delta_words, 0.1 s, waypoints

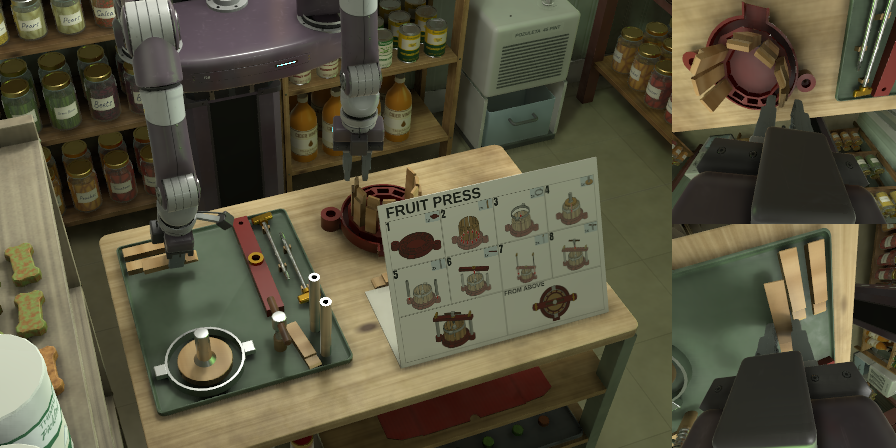R -302 1231 1188, -17 96 24, -26 -28 93, 23. L 46 1150 1339, -2 100 0, -100 -2 -3, 24. Base. Camera 2173, 0 69 72, 100 -1 0

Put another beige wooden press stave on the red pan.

R right 76 up 30 away 24 tipnear 1 cw 1 tipright 16 close 23 L left 11 up 15 near 9 tipnear 2 tipleft 6 B500500500
